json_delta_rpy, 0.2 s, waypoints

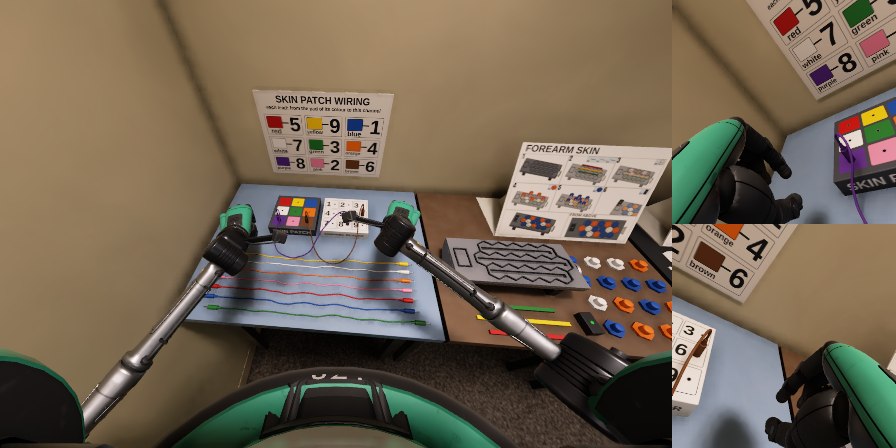R 492 -158 126, 28 -11 -95, 87 -39 30, 7, tips 15 31 124, 15 63 126, 6 43 74, -10 40 65, -21 38 58. L 493 235 125, 44 8 -90, -86 -25 -44, 8, tips 15 -30 124, 15 -63 126, 6 -43 74, -10 -40 66, -22 -39 59. Base. Head 0 49. Camera 89 0 618, 64 0 -77, 0 -100 0

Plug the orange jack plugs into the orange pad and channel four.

{"right": {"position": {"x": -57.4, "y": -19.8, "z": -21.0}, "rotation": {"roll": -26.1, "pitch": 13.0, "yaw": 1.0}, "grip": 0.07, "thumb": {"thumb_x": -0.1, "thumb_y": -0.2, "thumb_z": 0.0}, "index": {"index_x": -0.2, "index_y": -0.2, "index_z": 0.0}, "middle": {"middle_x": -0.4, "middle_y": 0.4, "middle_z": -0.1}, "ring": {"ring_x": 0.0, "ring_y": 0.0, "ring_z": 0.5}, "little": {"little_x": 0.1, "little_y": 1.0, "little_z": 0.8}}, "left": {"position": {"x": -37.1, "y": 54.1, "z": -22.3}, "rotation": {"roll": 28.7, "pitch": 12.1, "yaw": 2.8}, "thumb": {"thumb_x": -0.2, "thumb_y": 0.5, "thumb_z": 0.0}, "index": {"index_x": 0.0, "index_y": -0.8, "index_z": -0.5}, "middle": {"middle_x": -0.1, "middle_y": -0.1, "middle_z": -0.4}, "ring": {"ring_x": -0.1, "ring_y": -0.3, "ring_z": -0.2}, "little": {"little_x": 0.5, "little_y": 0.0, "little_z": -0.2}}, "base": {"forward": 0.3, "left": 0.0, "turn_left": 0.0}, "head": {"pan": -0.2, "tilt": -0.7}}
